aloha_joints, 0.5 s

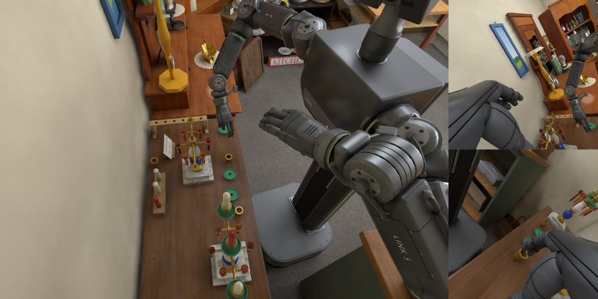R joints 63 80 -109 110 118 -36 -92, 307 -294 113, 0 0 -100, -1 100 0, 80, tips 13 -7 104, 20 86 105, 6 86 105, -9 34 55, -18 33 50. L joints 56 69 -16 138 120 -63 12, 317 122 562, -2 -48 -88, -45 79 -42, 81, tips 13 10 103, 18 -89 104, 3 -90 105, -11 -90 102, -24 -88 86. Torso joints 833. Base. Camera 534 386 951, -17 -55 -81, -95 30 0
[0.985, 1.197, -0.275, 2.408, 2.086, -1.101, 0.212, 1.00, 0.013, 0.010, 0.103, 0.018, -0.089, 0.104, 0.003, -0.090, 0.105, -0.011, -0.090, 0.102, -0.024, -0.088, 0.086, 1.097, 1.395, -1.909, 1.913, 2.063, -0.627, -1.597, 1.00, 0.013, -0.007, 0.104, 0.020, 0.086, 0.105, 0.006, 0.086, 0.105, -0.009, 0.034, 0.055, -0.018, 0.033, 0.050, 0.833, 0.000, 0.000, 0.000]

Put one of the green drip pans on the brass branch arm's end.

[0.984, 1.197, -0.274, 2.408, 2.087, -1.101, 0.211, 1.00, 0.013, 0.010, 0.103, 0.018, -0.089, 0.104, 0.003, -0.090, 0.105, -0.011, -0.090, 0.102, -0.024, -0.088, 0.086, 0.931, 1.318, -1.884, 1.556, 2.382, -0.729, -2.111, 1.00, 0.013, -0.007, 0.104, 0.020, 0.086, 0.105, 0.006, 0.086, 0.105, -0.009, 0.034, 0.055, -0.018, 0.033, 0.049, 0.833, 0.000, 0.000, 0.000]
